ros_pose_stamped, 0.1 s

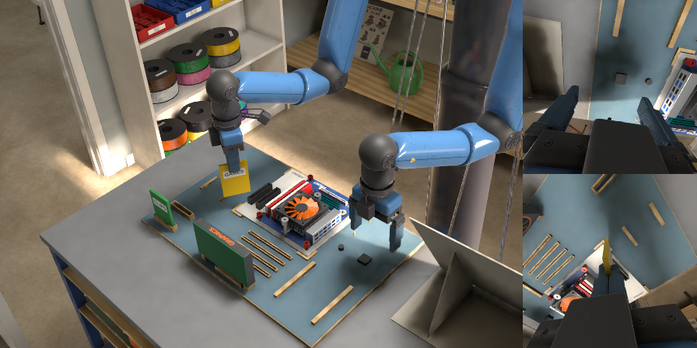R 493 -282 149, 1 0 -100, -51 -86 0, 6. L 429 101 113, 0 0 -100, 0 -100 0, 94. Base. Camera 1231 686 1088, -51 -59 -63, -71 70 -9
right_pose: {position: {x: 0.4931, y: -0.2818, z: 0.1492}, orientation: {x: 0.965, y: -0.263, z: 0.004, w: 0.000}}
right_gripper: {position: 0.0060}
left_pose: {position: {x: 0.4288, y: 0.1007, z: 0.1126}, orientation: {x: -1.000, y: 0.000, z: 0.001, w: 0.000}}
left_gripper: {position: 0.0940}
base: {forward: 0.0000, left: 0.0000, turn_left: 0.000}

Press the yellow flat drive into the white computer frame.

right_pose: {position: {x: 0.4584, y: -0.2528, z: 0.1439}, orientation: {x: 0.994, y: -0.109, z: 0.004, w: 0.000}}
right_gripper: {position: 0.0003}
left_pose: {position: {x: 0.4288, y: 0.1007, z: 0.1127}, orientation: {x: -1.000, y: 0.000, z: 0.002, w: -0.001}}
base: {forward: 0.0002, left: 0.0000, turn_left: 0.000}
